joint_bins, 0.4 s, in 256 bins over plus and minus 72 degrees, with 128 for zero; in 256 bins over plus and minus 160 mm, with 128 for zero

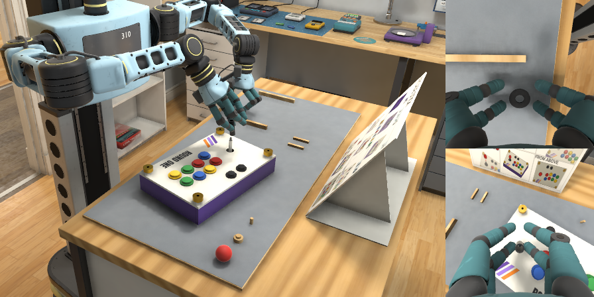R joints 99 18 -91 106 -113 70 -28, 491 77 153, 51 31 -80, 52 -85 0, 11, tips 18 -13 132, 19 14 132, -19 13 131, -19 -14 131. L joints 87 107 -99 137 -91 76 -142, 297 349 21, 2 -15 -99, -99 -16 0, 40, tips 19 28 112, 19 -28 112, -19 -28 112, -19 28 112. Torso joints 653. Base. Camera 1082 -743 679, -52 68 -52, 78 63 3

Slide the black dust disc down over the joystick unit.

126 127 126 128 124 127 130 26 128 128 128 128 128 128 128 128 128 128 128 127 126 127 126 127 126 125 128 90 128 128 128 128 128 128 128 128 128 128 128 128 128 128 128 128
